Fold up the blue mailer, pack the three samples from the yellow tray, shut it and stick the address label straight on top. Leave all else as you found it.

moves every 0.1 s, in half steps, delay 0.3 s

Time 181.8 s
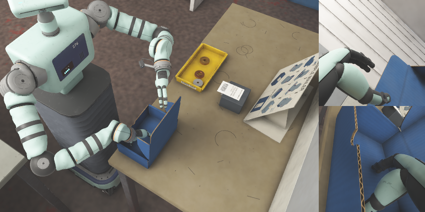C556 R484790398503600501594497534080t513490602i518588605m504590605e400739349 L506713399506584446492554583056t513495604i518426605m503426605e506728504

L507566496492500500500e477560508
Rm499494502 L493534504478500498500e472566513
L488510505470500496500
L489504503468500498500
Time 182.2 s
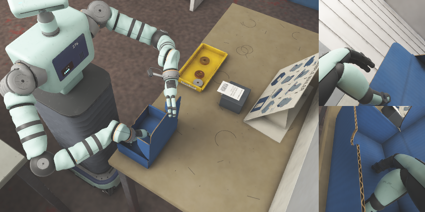C556 R484790398503600501594497534080t514490602i518588605m504590605e400739349 L514723394506584446492554584056t513495604i518426605m503426605e504732502

L489504503466500497500
L489504501466500497500
L492504500466500497500
L490504499466500497500
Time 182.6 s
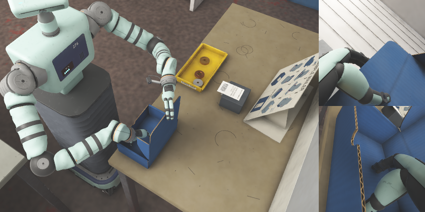C556 R484790398503600501594497534080t513490602i518588605m503590605e400739349 L512727394507574433493568573056t513495604i518426605m503426605e497745505

L487506501466502497500t500499500i500501500m500501500
L483508502464502495500
L482514506468500496500t500496500i500502500
L478522513473498499500t500489500i500506500m500503500
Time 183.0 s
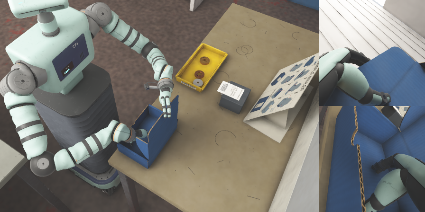C556 R484790398503600501594497534080t513490602i518588605m503590605e400739349 L509727394509551415495586551057t513495604i518426605m503426605e490754507

L474524520t500484499i500511500m500505499
L474522528504502501500t500484498i500514500
Rm500494501 L478524529514502502500t499489499
L484536521516500502500t499499500i499507500m500499500
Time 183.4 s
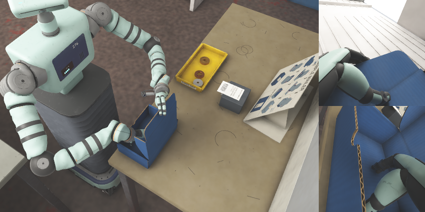C556 R484790398503600501594497534080t513490602i518588605m503590605e400739349 L505729395510529405497596529054t514492604i518423605m503427605e494751514

L491548510518500501500t499513501i499504501m500499501
L502552499524502504500t499513501i498506501
Rt504503501m501491502 L508534494517502505500i499508502
Li500512501
